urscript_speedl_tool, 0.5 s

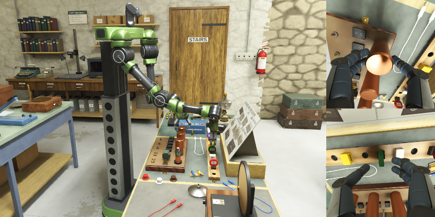R 318 685 1519, 0 100 0, -13 0 -99, 49, tips 0 -33 145, 12 33 147, -12 32 147. L 131 671 1710, -2 100 -1, 100 2 4, 48, tips 0 32 145, 12 -33 146, -12 -34 147. Base. Camera 801, 0 29 96, 100 1 0

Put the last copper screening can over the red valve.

speedl(in_tool([0.000, 0.002, 0.017, 0.00, 0.00, -0.02]), a=5) # right
rq_move(174) # right
set_thumb([0.000, 0.009, 0.000]) # right
set_index([0.000, -0.011, 0.000]) # right
set_middle([0.000, -0.011, 0.000]) # right
speedl(in_tool([0.000, 0.000, 0.002, 0.00, 0.00, 0.00]), a=5) # left
rq_move(185) # left
set_thumb([0.000, 0.038, 0.010]) # left
set_index([0.000, -0.032, 0.006]) # left
set_middle([0.000, -0.035, 0.007]) # left
set_base([0.000, 0.000, 0.000])
